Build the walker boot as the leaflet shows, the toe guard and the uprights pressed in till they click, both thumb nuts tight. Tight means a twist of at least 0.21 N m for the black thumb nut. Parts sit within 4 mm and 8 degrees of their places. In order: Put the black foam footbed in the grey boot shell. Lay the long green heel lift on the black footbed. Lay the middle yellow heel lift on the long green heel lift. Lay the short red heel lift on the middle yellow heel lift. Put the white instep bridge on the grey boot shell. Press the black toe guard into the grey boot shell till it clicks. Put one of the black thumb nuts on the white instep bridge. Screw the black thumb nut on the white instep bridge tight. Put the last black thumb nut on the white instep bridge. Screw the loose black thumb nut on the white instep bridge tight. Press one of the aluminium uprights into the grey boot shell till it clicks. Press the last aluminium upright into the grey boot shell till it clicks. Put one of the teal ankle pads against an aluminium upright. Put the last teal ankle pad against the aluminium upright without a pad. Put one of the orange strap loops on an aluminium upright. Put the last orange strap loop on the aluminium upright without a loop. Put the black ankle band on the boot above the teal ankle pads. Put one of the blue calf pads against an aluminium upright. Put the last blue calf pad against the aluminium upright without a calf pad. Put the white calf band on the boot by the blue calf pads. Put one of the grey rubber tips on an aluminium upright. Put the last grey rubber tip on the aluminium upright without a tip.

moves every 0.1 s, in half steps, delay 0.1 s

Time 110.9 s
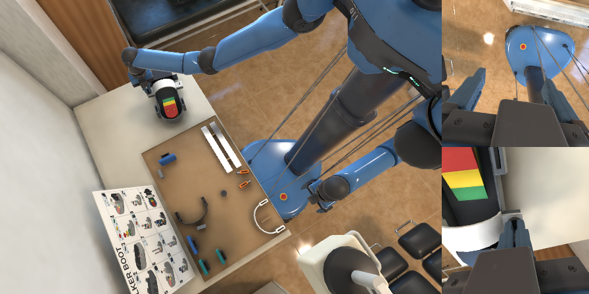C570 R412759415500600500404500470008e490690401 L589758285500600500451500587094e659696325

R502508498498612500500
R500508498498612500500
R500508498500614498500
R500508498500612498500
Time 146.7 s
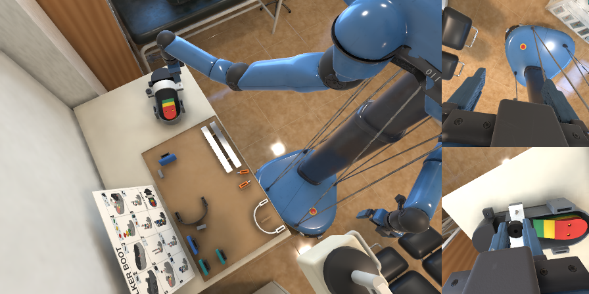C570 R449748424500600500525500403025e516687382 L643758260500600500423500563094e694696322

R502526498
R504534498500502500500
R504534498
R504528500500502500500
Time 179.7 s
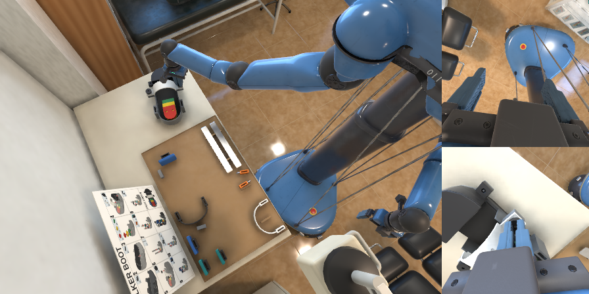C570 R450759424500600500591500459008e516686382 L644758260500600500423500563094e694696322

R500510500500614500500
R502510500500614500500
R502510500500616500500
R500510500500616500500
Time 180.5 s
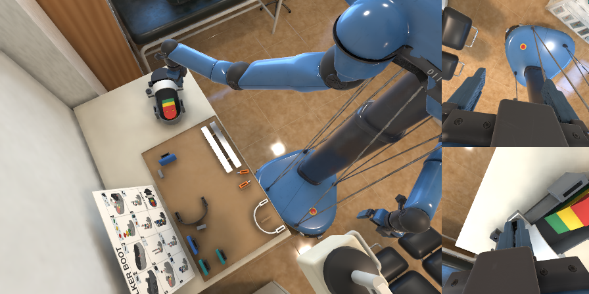C570 R450759424500600500467500406008e516687382 L644758260500600500423500563094e694696322

hold
hold
R498504498
R498498498500492500500
R498496498500450500500
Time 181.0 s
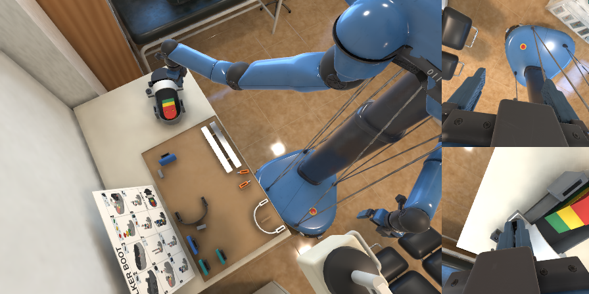C570 R450759424500600500466500406008e516687382 L644758260500600500423500563094e694696322

R498496500500408500500
R500498500500390500500
R500498500500388500500
R500498500500386500500
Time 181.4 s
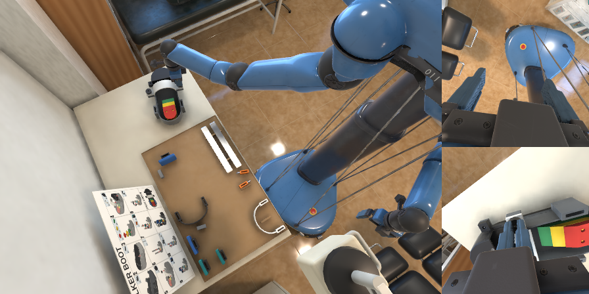C570 R449759424500600500523500403008e516687382 L643758260500600500423500563094e694696322

R500500500500386500500
R500502500500386500500
R500500500500386500500
R500498500500386500500
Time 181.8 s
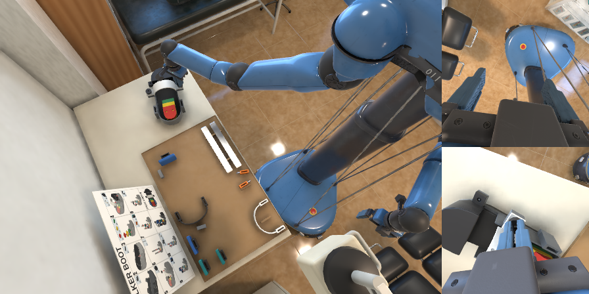C570 R450759424500600500589500455008e516687382 L643758260500600500423500563094e694696322

R502498500500386500500
R500498500500388500500
R500500500500388500500
R500500500500386500500
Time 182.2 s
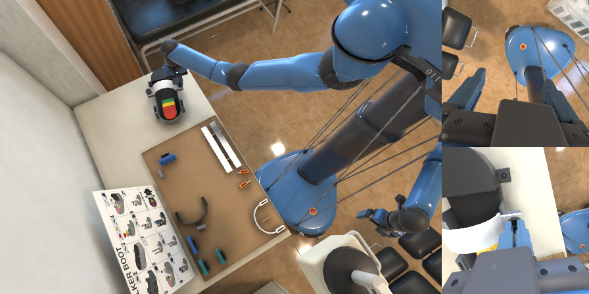C570 R450759424500600500592500540008e516687382 L643758260500600500423500563094e694696322

R500500500500386498500
R500500500500386498500
R500498500500388500500
R502500500500388500500
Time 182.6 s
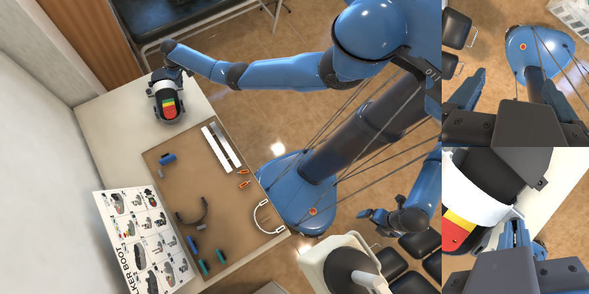C570 R449759424500600500529500596008e516687382 L643758260500600500423500563094e694696322

R502500500500386500500
R500500500500386500500
R500500500500386500500
R500498500500386500500
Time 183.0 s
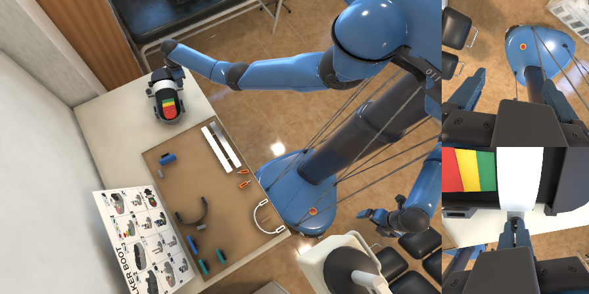C570 R450759424500600500445500584008e516687382 L643758260500600500423500563094e694696322

R500498500500386500500
R500500500500388500500
R500502500500396500500
R500506500500434500500
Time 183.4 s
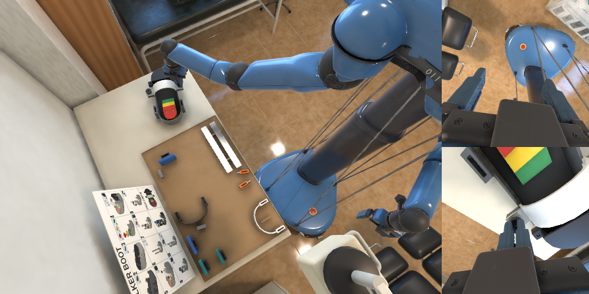C570 R450759424500600500401500512008e516687382 L643758260500600500423500563094e694696322

R500510500500484500500
R500510500500532500500
R500510500500568500500
R500510498500584500500
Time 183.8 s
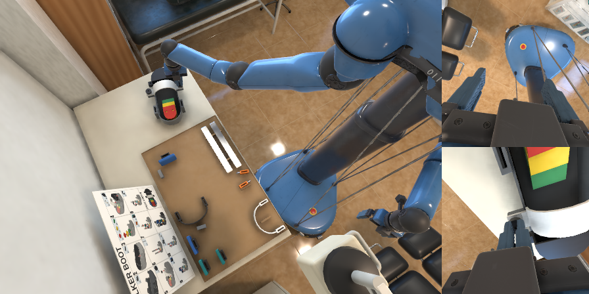C570 R450759424500600500400500494008e516686382 L644758260500600500423500563094e694696322

R498510498500586500500
R498510498500584500500
R498510500500580500500
R498510500500550500500
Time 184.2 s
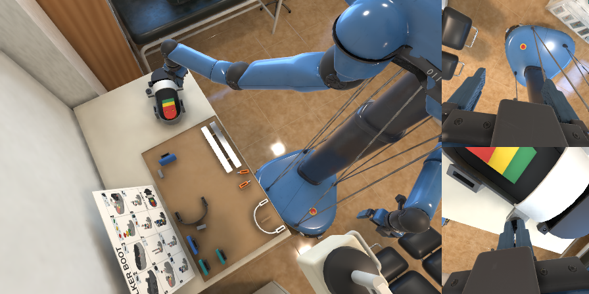C570 R450759424500600500416500554008e516687382 L644758260500600500423500563094e694696322

R498510500500518500500
hold
hold
R498502498
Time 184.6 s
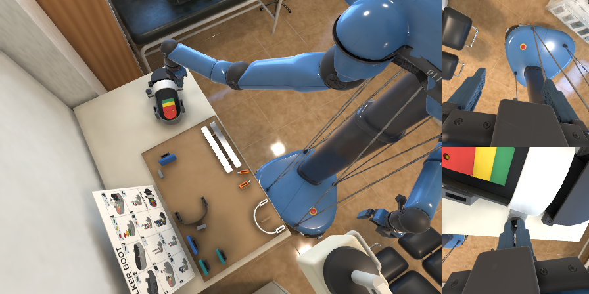C570 R450759424500600500430500572008e516687382 L644758260500600500423500563094e694696322

R498496498500500500526
R498494500
hold
R502496500
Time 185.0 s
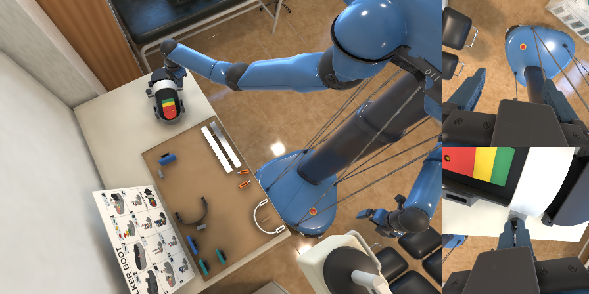C570 R449759424500600500430500572012e516687382 L643758260500600500423500563094e694696322

hold
hold
hold
R503502506
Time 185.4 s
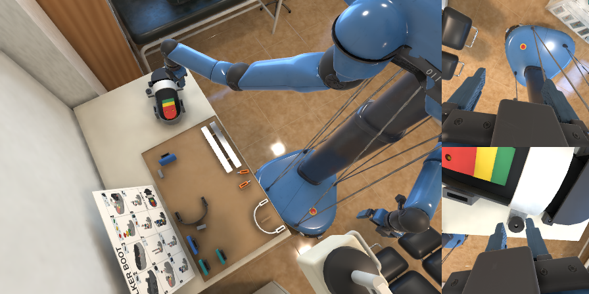C570 R450758424500600500430500572034e516687382 L643758260500600500423500563094e694696322

R509504509500502500500
R507508507
R504514502
R500512500
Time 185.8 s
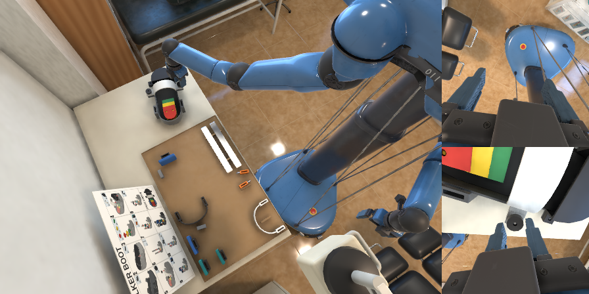C570 R451760425500600500431500572034e517687382 L643758260500600500423500563094e694696322

R500506500500500500466
hold
hold
hold
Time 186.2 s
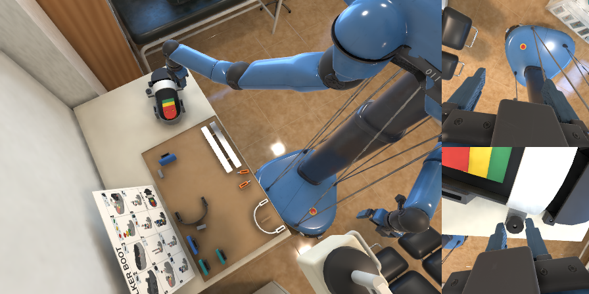C570 R451761425500600500431500572027e517687382 L643758260500600500423500563094e694696322

R500500500500504500500
R502500498500518500500
R502500498500532500500
R502500498500538500500
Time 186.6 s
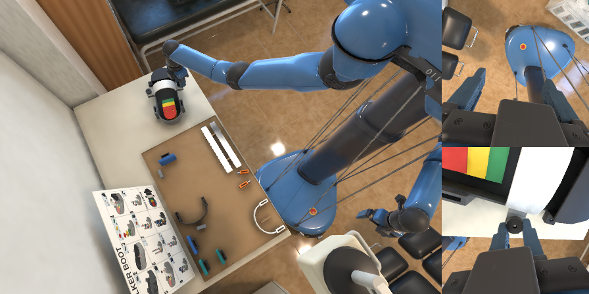C570 R451761425500600500435500576025e517687382 L643758260500600500423500563094e694696322

R502500498500540500500
R502500498500540500500
R502500498500540500500
R500500498500542500500
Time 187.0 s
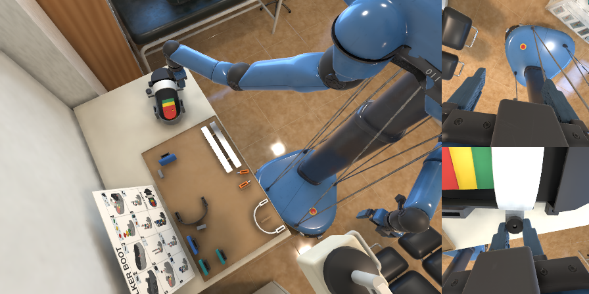C570 R451761425500600500459500591025e517688382 L643758260500600500423500563094e694696322

R500500500500542500500
R502500500500540500500
R502500502500538500500
R502500502500524498500
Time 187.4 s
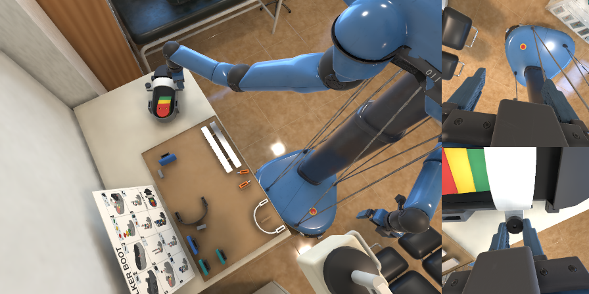C570 R451761424499600500485500599025e518689381 L643758260500600500423500563094e694696322

hold
hold
R502500502500510500500
R502500502500520500500
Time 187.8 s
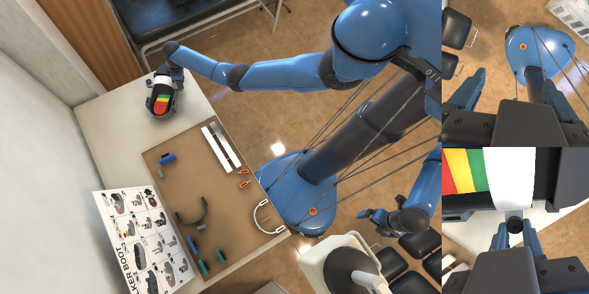C570 R451761424500600500498500600025e517688381 L643758260500600500423500563094e694696322

hold
R502500502500506500500
hold
hold
